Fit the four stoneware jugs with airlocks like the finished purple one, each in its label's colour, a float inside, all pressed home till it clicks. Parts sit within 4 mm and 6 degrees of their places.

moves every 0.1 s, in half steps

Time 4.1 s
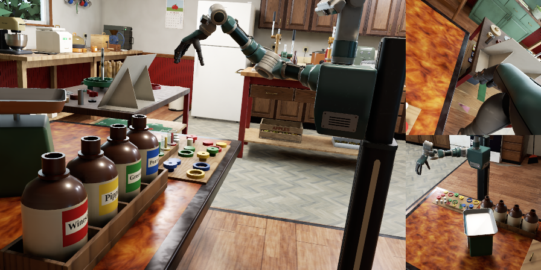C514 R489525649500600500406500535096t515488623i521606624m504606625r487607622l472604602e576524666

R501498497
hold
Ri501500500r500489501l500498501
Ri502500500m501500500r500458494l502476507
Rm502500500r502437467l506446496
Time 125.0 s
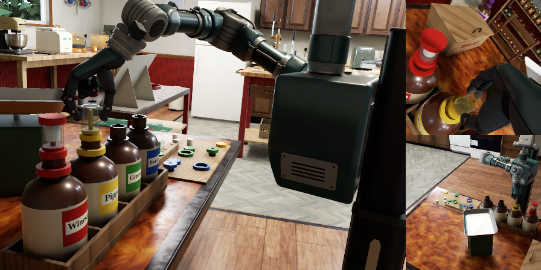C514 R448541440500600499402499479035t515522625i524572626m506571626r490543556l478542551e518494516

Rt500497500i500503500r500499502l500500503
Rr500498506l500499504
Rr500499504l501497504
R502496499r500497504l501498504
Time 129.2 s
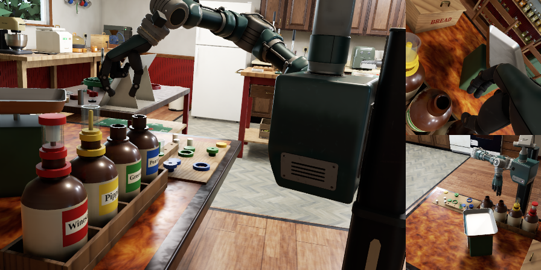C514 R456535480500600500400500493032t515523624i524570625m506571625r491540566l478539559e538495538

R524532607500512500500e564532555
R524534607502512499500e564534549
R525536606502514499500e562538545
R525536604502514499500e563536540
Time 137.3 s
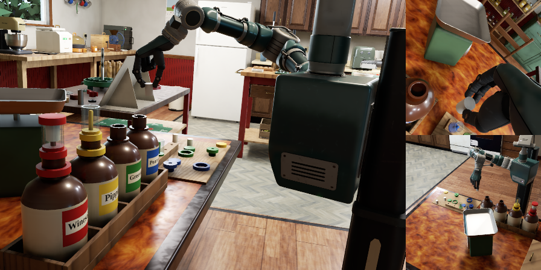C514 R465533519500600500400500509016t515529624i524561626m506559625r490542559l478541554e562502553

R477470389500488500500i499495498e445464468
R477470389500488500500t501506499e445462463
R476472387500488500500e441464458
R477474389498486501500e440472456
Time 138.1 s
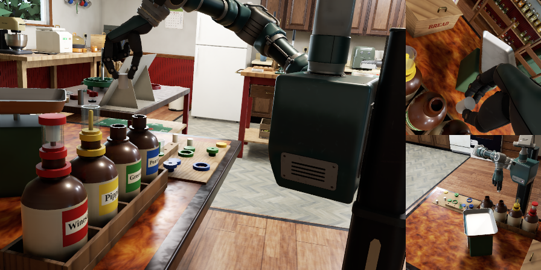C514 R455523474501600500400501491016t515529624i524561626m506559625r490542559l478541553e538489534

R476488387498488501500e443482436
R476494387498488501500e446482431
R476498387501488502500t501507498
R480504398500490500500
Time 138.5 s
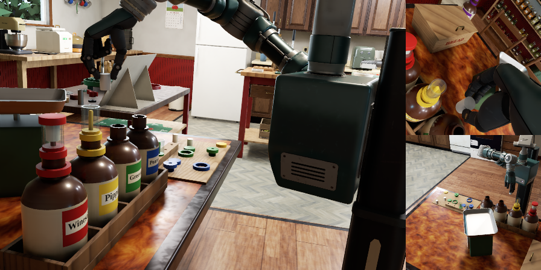C514 R450521452500600500401500483016t515529624i524561626m506559625r489542558l478541553e527485520

R484508418498492501500r500500499
R491508448l501501499
R497506475
hold
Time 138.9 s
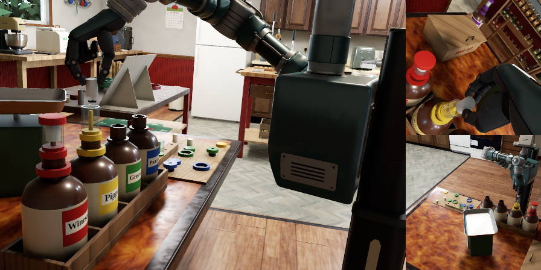C514 R448523440500600500402500479016t515529624i524561626m506559625r490542558l479541552e521485512

R502500499
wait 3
R502500499
hold
hold
R502500499
hold
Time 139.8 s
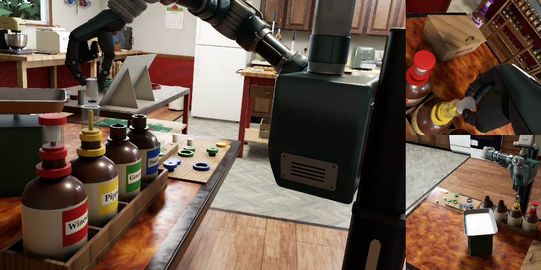C514 R448523440500600499402500479016t515529624i524561626m506559625r490542558l479541552e521486512

hold
R500510500498500505500
R498518501493500509500
R498522501
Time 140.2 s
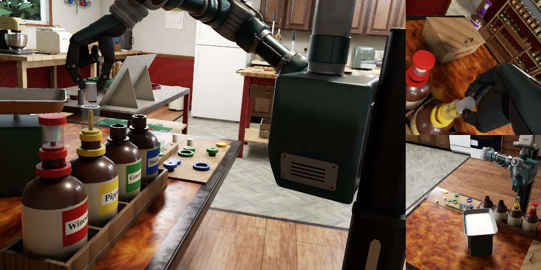C514 R448525440496600497402496479016t515529624i524561626m506559625r490542558l479541552e521487514

R500518500497500503500e502506510
R501520497e501502504
R501522497
R501524497
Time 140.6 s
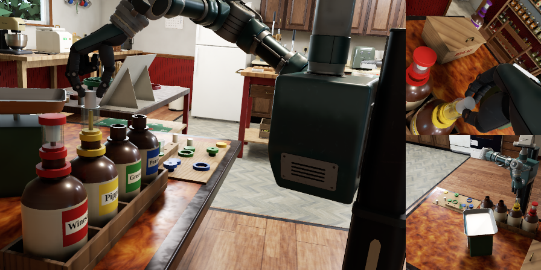C514 R447530440496600496402495479016t515529624i524561626m506559625r490542558l479541552e522488515

R501524497
R501520497
R501516497t500506499i499496499
Rt500502500i500499500m500499500
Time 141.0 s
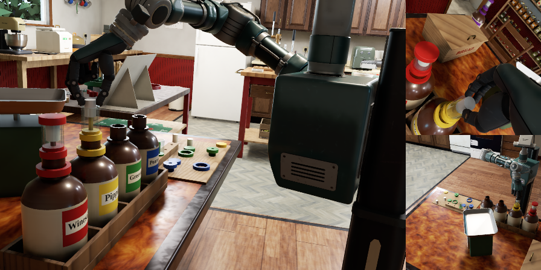C514 R447534440496600496402495479016t515529624i524561626m506559625r490542558l479541552e521489516

R502504499t500499500i500501500m500501500
Rt500499500i500501500m500502500
Rt500498500i500502500m500503500
Rt500497500i500502500m500503500
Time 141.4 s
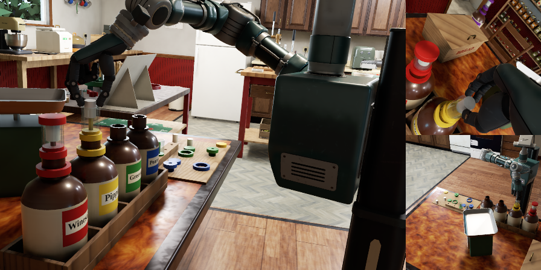C514 R447534440496600496402495479019t515528624i524564626m506561625r490542557l479541552e521490516

Rt500495500i500504500m500505501
Rt500494500
Rt500494500m500504501
Rt500498500m500504501
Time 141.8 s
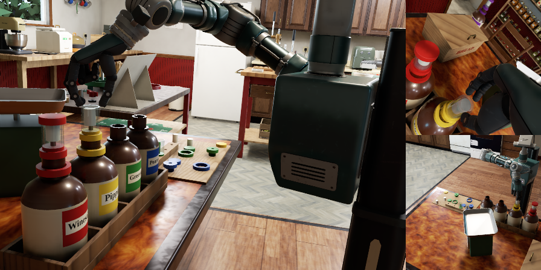C514 R447534441496600496402495479028t515522624i524567626m506564625r490542558l479541552e521490516

Rt500502500
Rt500504500i500501500m500504500r500499502l500499501
Rt500503500m500502499r500498503
Rl500499502
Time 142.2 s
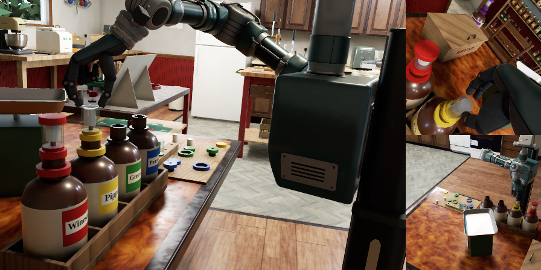C514 R447534441496600496402495479028t515525624i525568626m506568625r490540560l478540553e521490516

Rt500502500r500500502
Rm500499500r500500502l500500502
R503488503t500495500i499506499m500505500r500500503
R507468512t500488500i499511499m500511500l500500502
R518464536500504500500t500487500i500512500m500512501r500500502
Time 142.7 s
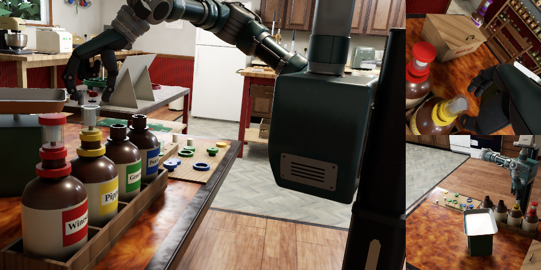C514 R448530442496600496402495480044t515517624i524576625m506576625r490541563l478540556e522489517

R535480570500510500500t500492500m500508500r500500502l500500502e547490550
R547500595500518500500i500503500r500500502
R551512605500522500500r500500502l501500502
R548520604502526499500
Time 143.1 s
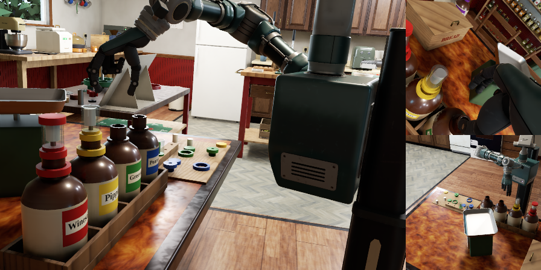C514 R457530462495600496400495492054t515512624i524581625m506581625r490540566l478540558e533488529

R547524602501526497500e570510561
R547526600501526497500l500499501e573510556
R549528599502526499500
R549530599502528499500
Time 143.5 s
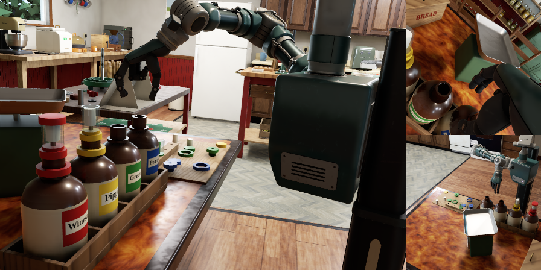C514 R466536483495600497401495511054t515512624i524581625m506582625r490540566l478539559e548491542

R547530600501528497500l501500500
R546532598501526497500e573528540
R546532598501526497500e576528537
R546530598502526499500e577532533
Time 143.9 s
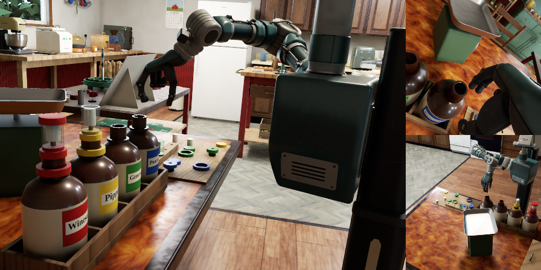C514 R475542504496600498404497529054t515512624i524581625m506582625r490540566l479539559e563497551

R547532600501528497500e575538529
R546534598501528497500e574540525
R546534598502526499500e574540521
R546534598502526499500e573542517
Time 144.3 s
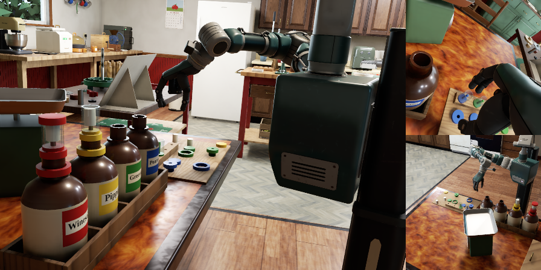C514 R484549525496600499412497547054t515512624i524581625m506582625r490540566l479539559e578504556

R546536598501526497500e569542512
R546536598501528497500e567542508
R546534598502526499500e565538503
R546536598502526499500
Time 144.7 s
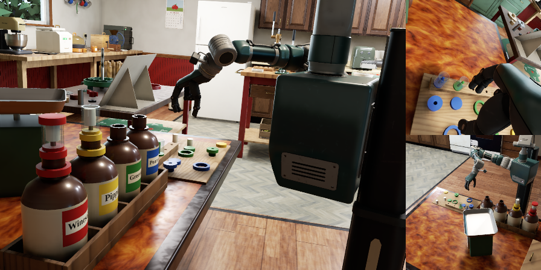C514 R494557546497600499422498562054t515512624i524581625m506582625r490540566l479539559e591513558

R545536596502526499500
R545538596502528499500
R546538598502528499500
R546538598501526497500
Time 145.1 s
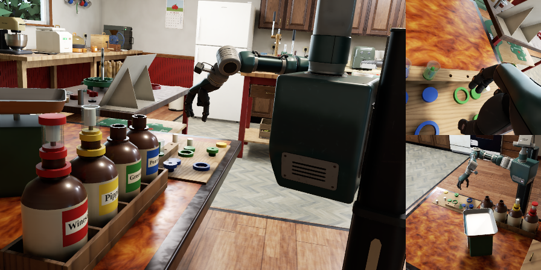C514 R503565566498600500435499576054t515512624i524581625m506582625r490540566l479539559e602520558

R545538596499526498500
R543538597500526500500
R545538596502528499500
R545540596502528499500e513508495
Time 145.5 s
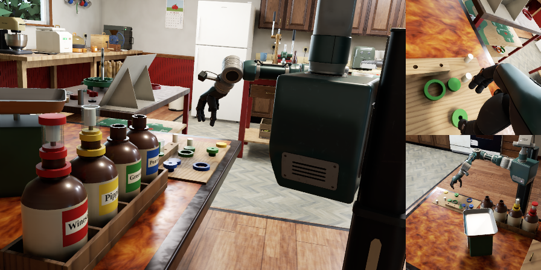C514 R512573586499600500450500587054t515512624i524581625m506582625r490540566l479539559e608525557

R545540596502526499500
R543540597502526499500
R545542596501528497500
R545544594502528499500
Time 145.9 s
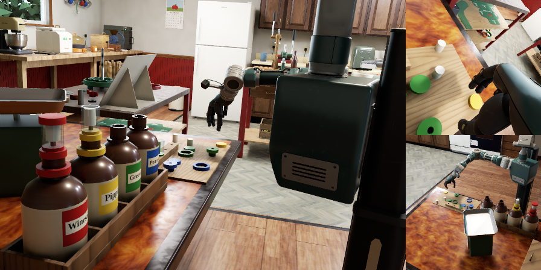C514 R521582607500600500468500595054t515512624i524581625m506582625r490540566l479539559e608526557

R544544592502526499500
R540540581502522499500
R529532566502516499500
R518522542
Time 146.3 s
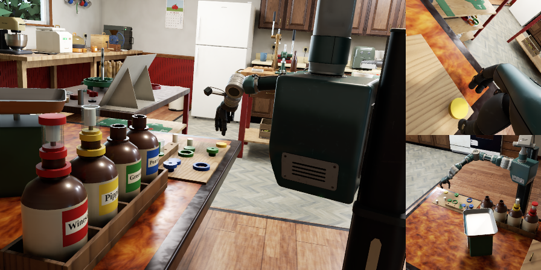C514 R528590623500600500481500598054t515512624i524581625m506582625r490540566l479539559e605527558

R509508518500504500500e490494502
hold
hold
hold
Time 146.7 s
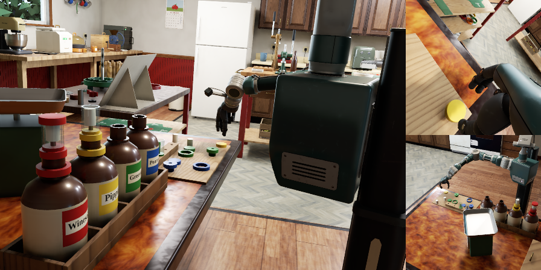C514 R528591624500600500482500598054t515512624i524581625m506582625r490540566l479539559e604527558

R501500497
hold
R502508495t500502500i500499500
R505526492t500506500i500497500m500498500r500500498l500500499
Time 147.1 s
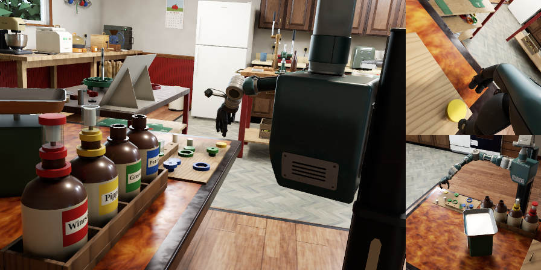C514 R528592624500600500482500598053t515513624i524581625m506581625r490540566l479539559e604527558

R506544489t500502500i500498500r500499500l500500501
R505550492t500503500i500498500r500499500l500500501
R502544493t500499500i500499500m500499500r500500501
R500534496i499500500
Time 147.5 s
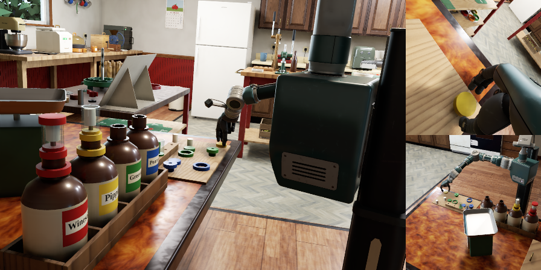C514 R529602623500600500482500598048t515515624i524578625m506579625r490540566l479539560e603529558

R501520497i500501500
R501508497
hold
R501500497
Rt500505500i500494500m500495500
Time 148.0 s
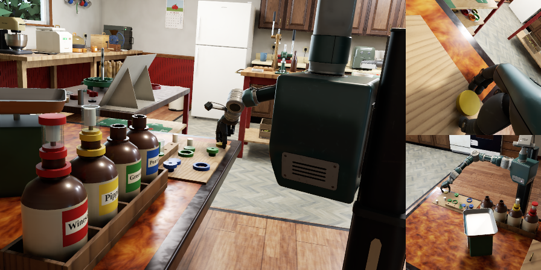C514 R529603623500600500482500598049t515515624i524579625m506579625r490540566l479539560e603529558

Rt500511500i500489500m500489500
Rt500508500i500492500m500492500
Ri500499500m500499500r500500499l500500499
Rt501507498i499499499r500500497l500500497
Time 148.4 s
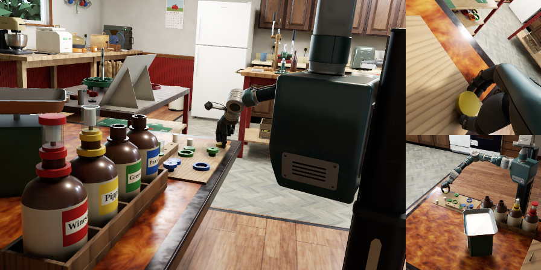C514 R529603623500600500482500598039t515519625i524573626m506572625r490540566l479539560e603529558

Rm500500499l501500497
Rt501509499i500495499m500496499r500500497
Rt500507499r500500497l501501498
hold
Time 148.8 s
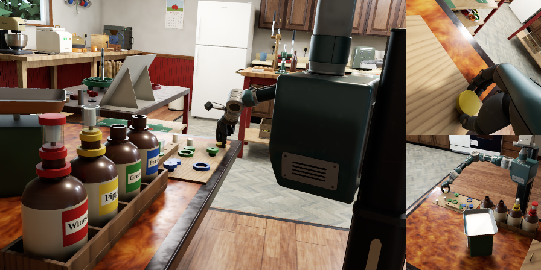C514 R529603623500600500482500598038t515521624i524574625m506573625r490540562l479540556e603529558

Rr500500497l500500498
Rt500508499l500500498
R500496496
R498474490r500501498l500501498
R492448479500498500500
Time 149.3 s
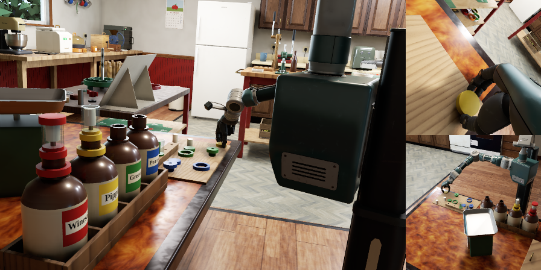C514 R529602623500600500482500598038t515520624i524574625m507573625r490540559l479540553e603529558

R480430454501492502500
R468428427500484500500r500501499
R461430410502478499500
R457436405500474500500e512486493
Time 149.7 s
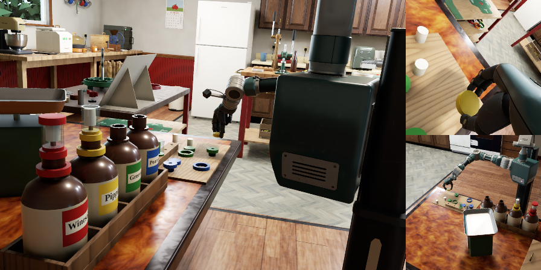C514 R523589610500600501473499596038t515520624i524574625m507573625r490541558l478541552e608528557

R458442402500474500500e509488496
R456442401500474500500
R457448399499474498500
R455448399497472499500
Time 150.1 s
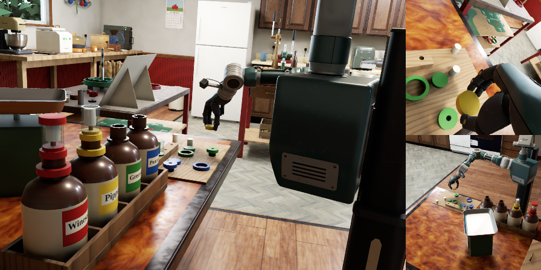C514 R515577591500600501456499590038t515520624i524574625m507573625r490541558l478541552e609526556

R454448398498472501500
R454450398500472500500
R456452397500474500500e474474506
R456454397500474500500e468470506
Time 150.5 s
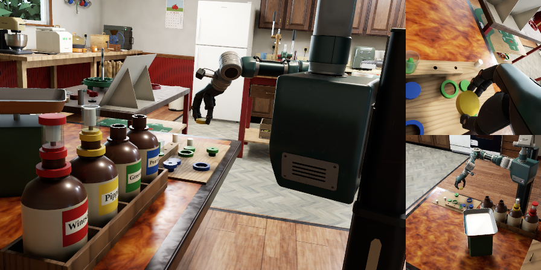C514 R506568570500600501439499580038t515520624i524574625m507573625r490541558l478541552e604522557

R456454397498474501500e459470505
R454456396497472499500e457468506
R454454398500472500500e449462502
R454456398500474500500t502508499i499495500r499501500
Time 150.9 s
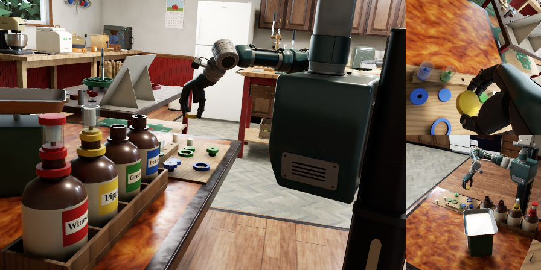C514 R497558550500600501425499567038t515520624i524574625m507573625r490541558l478541552e595515558

R456456395498474501500
R456458395498474501500
R454458396500472500500e434456489
R454460396500474500500e432454485
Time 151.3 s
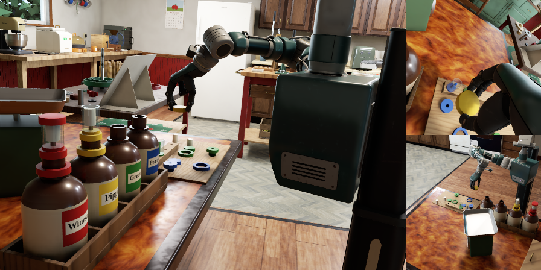C514 R488550529500600501414500552038t516520624i524574626m507573625r490542558l478541552e581506557

R454460396500474500500e430456480
R456462395498474501500e429460476
R454462396498472501500e427462472
R453462394498472501500e426464468
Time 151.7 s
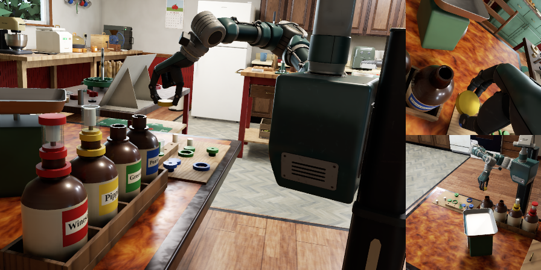C514 R479542508500600500406500535038t516520624i524574626m507573625r490542558l478541552e566497552

R453464394500474500500e424468463
R455464393500474500500e426470458
R455466393500474500500e426472453
R455466393498472501500t499508499e428476451
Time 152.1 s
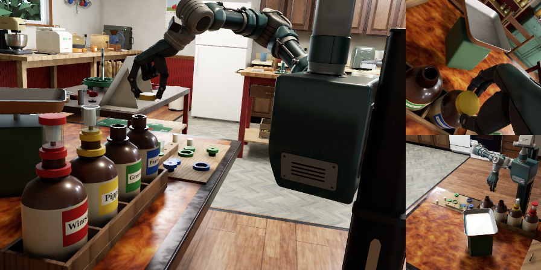C514 R469535486500600501401500517038t516520624i524574626m507573625r490542558l478541552e550490542

R452470392498472501500e428480446
R452470392498474501500
R452474392500474500500
R454474391500474500500
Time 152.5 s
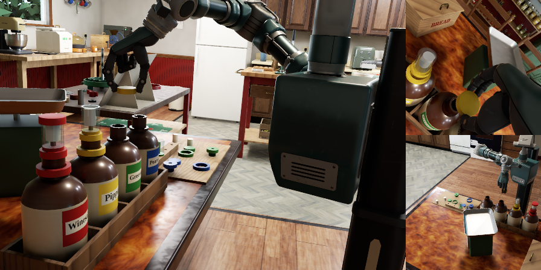C514 R460529465500600500400500498038t515520625i524573626m507573625r490542558l478541552e536486530

R454478391500474500500
R456482395498474501500e439498429
R462488412498480501500
R472494433499488503500
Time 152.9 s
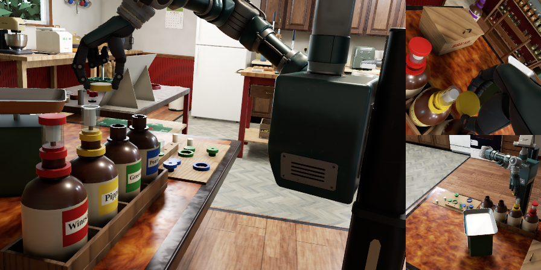C514 R451525444501600500402501481038t514520625i524573626m507573625r490542558l478541552e523485516

R486498463t502508499i499495499
hold
R501498497
hold
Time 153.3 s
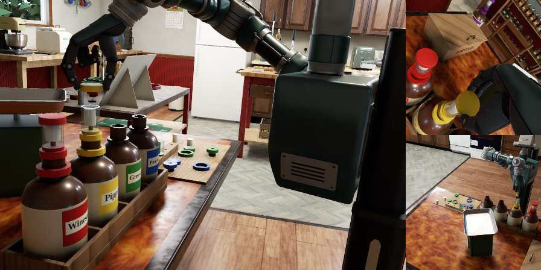C514 R449525439500600500402500479038t516520625i524573626m506572625r490542558l478541552e521486512

hold
R498516501498498501500
R497532503497498503500
R498540505497500503500
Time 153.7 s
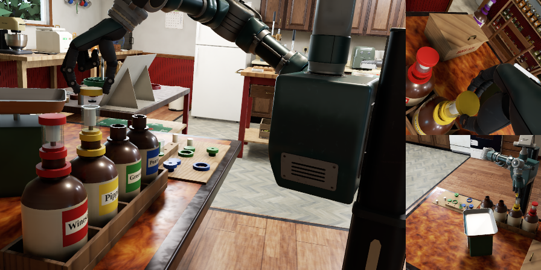C514 R448528440499600499402499478038t516520625i523573626m506572625r490542558l478541552e521488514

R501534502
R502526499
R501520497
R501514497
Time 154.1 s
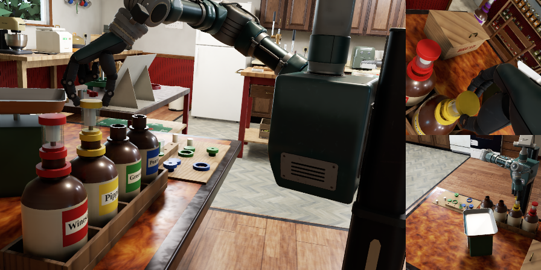C514 R448534440498600498402498479038t516520625i523573626m506572625r490542558l478541552e520490515

R501510497t500506499i500496499m500498499
R501506497t500502500i500499500m500499500e502498499
Rt500499500i500501500m500501500
Rt500499500i500501500m500502500
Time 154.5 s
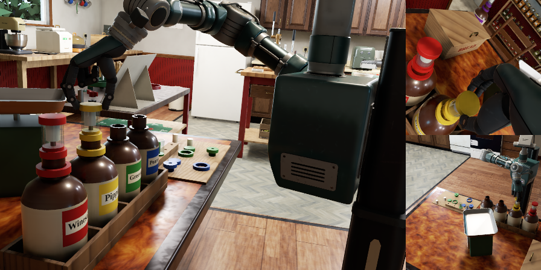C514 R448535440498600498402498479039t516519625i524574626m507573625r490542558l478541552e520490515

Rt500498500i500502500m500502500
Rt500498500i500502500m500503500
Rt500497500i500503500
Rt500498500i500502500m500502500r500500502l500500502
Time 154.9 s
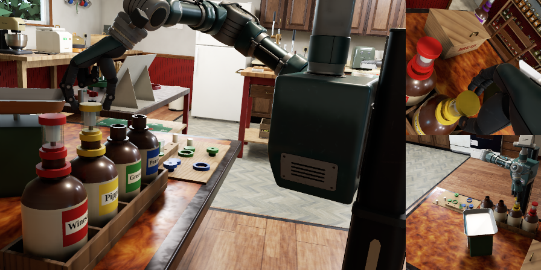C514 R448535440498600498402498479046t515516625i524577626m507576625r490542558l478541553e520490515

R503498497t500499500r500500504l500500503
R503484497501500497500r500499504l500499503
R508472499503500497500r500500503l500500503
R525476503t500501500r500500502l500500502
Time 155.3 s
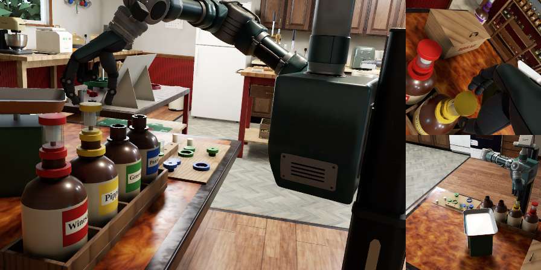C514 R449532440500600499402500479047t515516625i524578626m507577625r490542562l478541557e520489514

R543488507502500499500r500500502
R539498507r500500502l501500501
R523504504i500499500
R508514499r500499501
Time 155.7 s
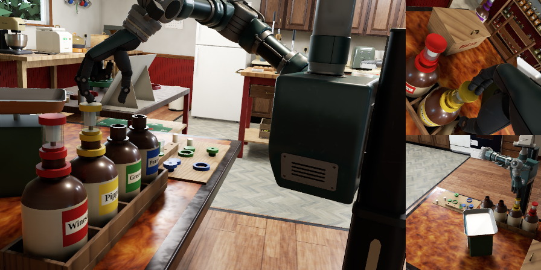C514 R455532442500600500402500479046t515516625i524577626m507577625r490542564l478541558e524487518

R504518499r500499501l500499501
R503522497
R501530497r500499501
R501538497m500501501l501499501
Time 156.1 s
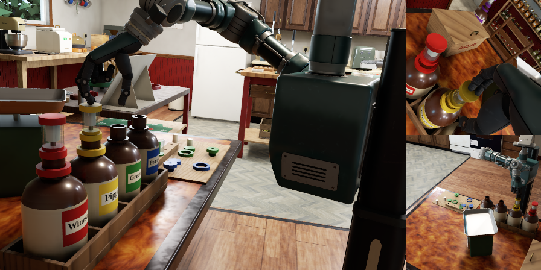C514 R455533442497600499402497479045t515516625i524576625m506576624r490540566l478540559e524488519

R502544499i500501500e494508500
R504544499e493508498
Ri500502501m500503502
hold
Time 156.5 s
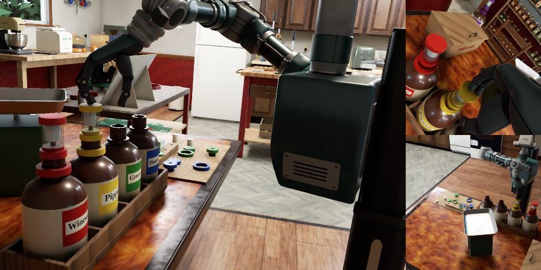C514 R455533442495600498402495479044t515516625i524576624m506576624r490540566l479539560e524488519

Ri500502502
Rm500504503
R502528499
R502502499i500503502m500504503
R503478514505502490500t500494500i500508501m500510502
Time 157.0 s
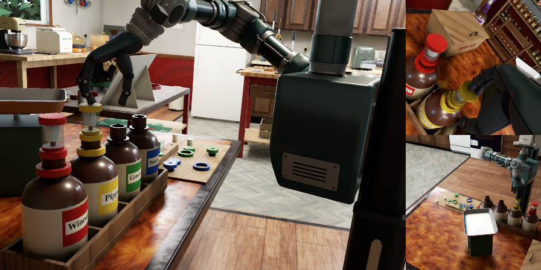C514 R456532442498600499402498479047t515516625i524578626m506578626r490540566l479539560e524488519

R511460541503504492500t500489500i500515500m500517501
R520456563501514497500i500510499m500511499
R526476574501526497500i500503499m500502499e545480534
R525498572502536499500m500497499
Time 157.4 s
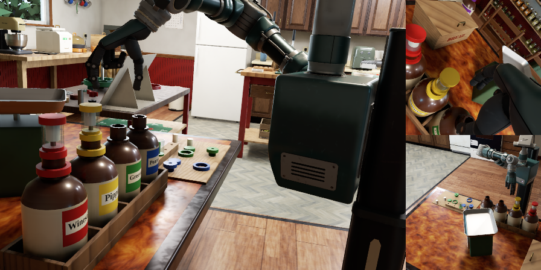C514 R459526455500600500400500491068t515506625i523589626m506590626r490540566l479539560e531485524

R522512573502540499500
R521516571502540499500
R519516572502540499500
R521518571502540499500e536494522
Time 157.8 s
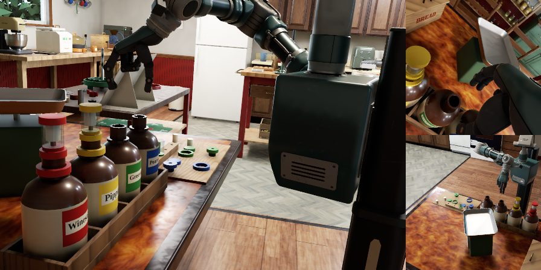C514 R463529470500600500402500519068t515505625i523588625m506589625r490540566l479539560e538483530

R521520571500540500500e536496521
R520522569500540500500
R520522569502540499500
R520524569502540499500
